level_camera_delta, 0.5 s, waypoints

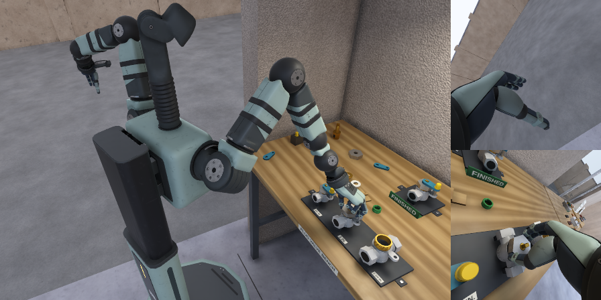R 352 731 652, 0 100 0, 82 0 -57, 35, tips 19 14 104, 21 62 105, 7 62 105, -9 36 47. L -600 492 1215, -2 100 2, 41 2 -91, 81, tips 13 10 103, 18 -89 104, 3 -89 105, -11 -90 102. Base. Camera 810, -4 58 81, 100 7 0

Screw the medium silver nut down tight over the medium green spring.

R499498499500624500485t498543482i496475492m497478491r500500500 L500500499 B500500500
